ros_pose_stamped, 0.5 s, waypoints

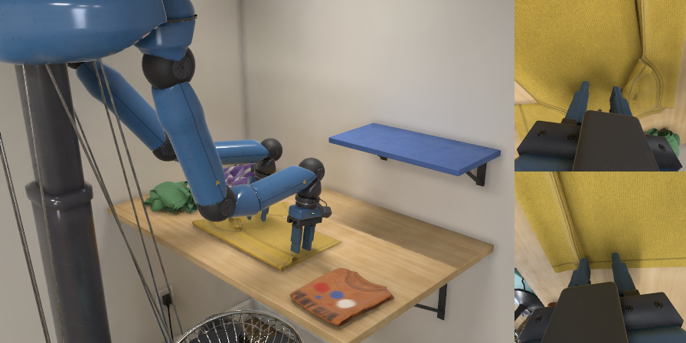R 455 -239 32, -19 0 -98, 98 0 -19, 36. L 508 13 33, -20 13 -97, -82 52 24, 36. Base. Camera -617 -1297 815, 62 71 -34, 75 -67 -4
right_pose: {position: {x: 0.4546, y: -0.2395, z: 0.0321}, orientation: {x: -0.704, y: -0.704, z: 0.068, w: 0.069}}
right_gripper: {position: 0.0363}
left_pose: {position: {x: 0.5080, y: 0.0128, z: 0.0330}, orientation: {x: 0.481, y: -0.869, z: -0.105, w: 0.055}}
left_gripper: {position: 0.0356}
base: {forward: 0.0000, left: 0.0000, turn_left: 0.000}

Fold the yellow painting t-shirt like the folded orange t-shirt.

right_pose: {position: {x: 0.4667, y: -0.2403, z: 0.0359}, orientation: {x: -0.704, y: -0.705, z: 0.060, w: 0.063}}
left_pose: {position: {x: 0.5183, y: 0.0063, z: 0.0358}, orientation: {x: 0.482, y: -0.870, z: -0.094, w: 0.051}}
base: {forward: 0.0000, left: 0.0001, turn_left: 0.000}
